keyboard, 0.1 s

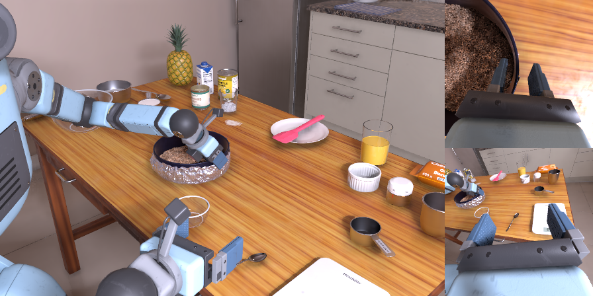R -34 454 563, 57 12 81, 82 -2 -57, 94. L -34 635 1149, 45 82 35, 62 0 -79, 40. Camera 1461, -1 46 89, 100 2 0

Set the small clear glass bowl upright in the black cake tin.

L> f2 w1 x40
